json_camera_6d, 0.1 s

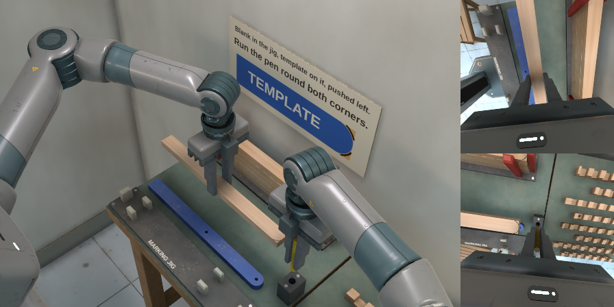R 129 213 1086, -1 71 71, 66 53 -53, 12. L -24 69 1215, 0 70 71, 75 -47 46, 33. Base. Camera 1861, -1 -70 -72
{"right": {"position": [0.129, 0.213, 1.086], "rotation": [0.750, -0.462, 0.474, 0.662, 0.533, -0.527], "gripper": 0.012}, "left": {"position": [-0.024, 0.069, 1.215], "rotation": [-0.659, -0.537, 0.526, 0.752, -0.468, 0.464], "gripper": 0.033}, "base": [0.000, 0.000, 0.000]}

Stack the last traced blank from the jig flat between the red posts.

{"right": {"position": [0.129, 0.213, 1.085], "rotation": [0.750, -0.461, 0.475, 0.662, 0.534, -0.526], "gripper": 0.000}, "left": {"position": [0.026, 0.031, 1.238], "rotation": [-0.660, -0.539, 0.523, 0.751, -0.478, 0.456], "gripper": 0.000}, "base": [0.000, 0.000, 0.000]}
